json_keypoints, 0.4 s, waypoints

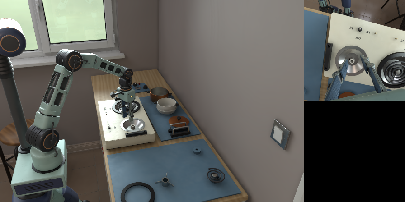R 459 297 135, 1 0 -100, -48 88 0, 48. Base. Camera 253 -1064 1009, 22 84 -49, 97 -25 0
{"arm": {"points": [458.3, 296.8, 254.6, 475.6, 267.4, 134.6, 443.1, 327.0, 134.6]}, "base": [0.0, 0.0, 0.000]}

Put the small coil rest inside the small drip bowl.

{"arm": {"points": [487.6, 145.5, 243.9, 499.9, 114.5, 123.7, 476.5, 178.2, 124.1]}, "base": [0.0, 0.2, 0.000]}
